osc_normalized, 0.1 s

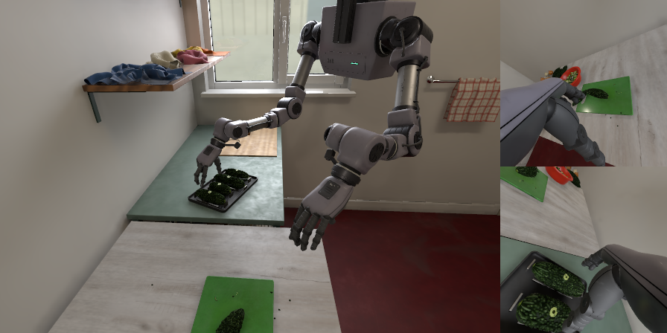R 632 -157 108, 5 -13 -99, 93 35 0, 96, tips 14 -13 123, 26 102 126, 5 104 125, -11 40 66, -27 38 59. L 592 424 239, 0 0 -100, -100 0 0, 96, tips 15 12 123, 26 -105 124, 5 -106 125, -16 -106 122, -40 -102 103. Base. Camera 962 767 674, -44 -76 -47, -86 51 -3

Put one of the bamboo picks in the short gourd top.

[-0.007, -0.010, 0.010, 0.000, 0.000, 0.000, -0.99, 0.003, 0.024, 0.006, 0.000, -0.010, 0.000, 0.000, -0.022, 0.000, 0.000, 0.000, 0.000, 0.000, 0.000, 0.000, 0.000, 0.000, 0.000, 0.000, 0.000, 0.000, -1.00, 0.000, 0.000, 0.000, 0.000, 0.000, 0.000, 0.000, 0.000, 0.000, 0.000, 0.000, 0.000, 0.000, 0.000, 0.000, 0.000, 0.000, 0.000]
